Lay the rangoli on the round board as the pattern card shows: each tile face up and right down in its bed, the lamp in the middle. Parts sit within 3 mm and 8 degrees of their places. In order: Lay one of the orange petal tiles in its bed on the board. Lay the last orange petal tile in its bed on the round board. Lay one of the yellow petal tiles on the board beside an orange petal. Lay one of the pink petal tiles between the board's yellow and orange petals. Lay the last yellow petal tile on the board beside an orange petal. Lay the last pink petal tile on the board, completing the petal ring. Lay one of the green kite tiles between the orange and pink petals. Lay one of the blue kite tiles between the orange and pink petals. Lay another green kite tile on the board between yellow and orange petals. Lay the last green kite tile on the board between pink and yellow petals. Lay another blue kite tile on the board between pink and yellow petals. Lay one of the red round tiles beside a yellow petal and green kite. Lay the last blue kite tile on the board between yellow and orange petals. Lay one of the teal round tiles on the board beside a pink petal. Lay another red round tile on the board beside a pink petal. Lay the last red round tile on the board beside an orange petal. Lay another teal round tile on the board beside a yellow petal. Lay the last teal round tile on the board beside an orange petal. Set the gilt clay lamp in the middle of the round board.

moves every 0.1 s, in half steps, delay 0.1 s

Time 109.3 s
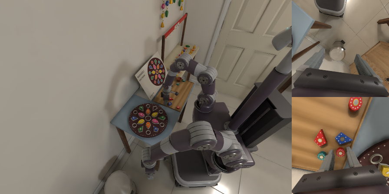C550 R535755447500600500494500400040e555633432 L496727303500600500502500400094e545621304

R503498500502500501460
hold
hold
hold
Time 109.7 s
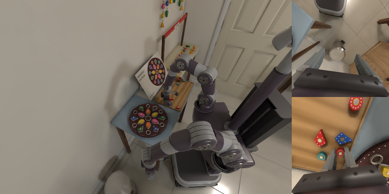C550 R535756447499600500494500400027e555633432 L496727303500600500502500400094e545621304

hold
hold
R501484498
R501470498
R498456493
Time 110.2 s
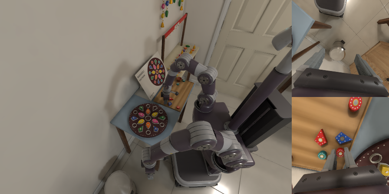C550 R535753447499600500494500400027e556632432 L496727303500600500502500400094e545621304

R494448485
R487456466498498499500
R478472448498496499500
R471490432500496500500
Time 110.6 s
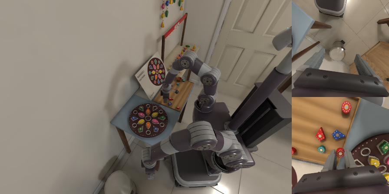C550 R533744442500600501495501400027e559625426 L496727303500600500502500400094e545621304

R466502422499496502500
R466510422497496500500
R471516432497496500500
R480516449499496502500
